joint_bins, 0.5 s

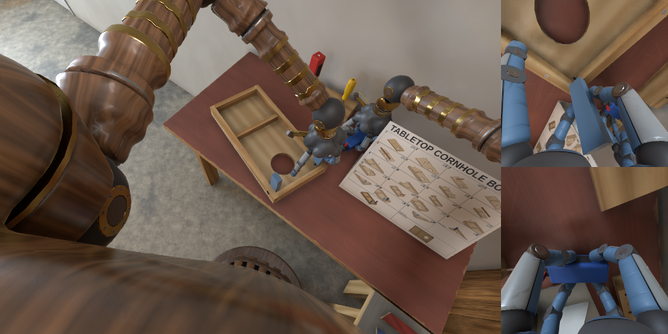R joints 29 72 -106 70 79 -67 126, 776 -157 42, 1 5 -100, 16 -99 -4, 50, tips 0 -34 176, 31 -5 175, -5 35 176, -38 5 178. L joints 16 95 -128 109 62 -46 -16, 604 -39 111, 22 -15 -96, 54 84 -1, 31, tips 0 25 179, 131 0 169, 1 -26 178, -131 0 168. Torso joints 453. Base. Camera 97 24 877, 40 18 -90, 41 -91 0

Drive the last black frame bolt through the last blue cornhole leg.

128 128 128 127 128 128 128 45 128 128 128 128 128 128 128 128 128 128 128 128 135 115 124 136 100 122 147 21 128 128 128 128 128 128 128 128 128 128 128 128 128 128 128 128
